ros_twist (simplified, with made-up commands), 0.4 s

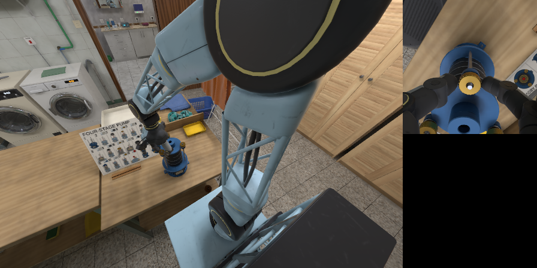R 460 130 1067, 0 0 -100, 86 50 0, 32, tips 0 -29 175, 30 101 175, 0 26 177, -30 109 170. Base. Camera 8 162 1631, 58 -35 -73, -51 -86 0

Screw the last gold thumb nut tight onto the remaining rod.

twist: {linear: {x: 0.001, y: 0.003, z: 0.002}, angular: {x: 0.01, y: 0.01, z: 1.55}}
gripper: {position: 0.028}
thumb: {thumb_x: 0.000, thumb_y: 0.008, thumb_z: 0.002}
index: {index_x: 0.000, index_y: 0.023, index_z: -0.018}
middle: {middle_x: 0.000, middle_y: -0.012, middle_z: 0.001}
ring: {ring_x: 0.000, ring_y: 0.024, ring_z: -0.021}
cmd_vel: {linear: {x: 0.000, y: 0.000}, angular: {z: 0.000}}
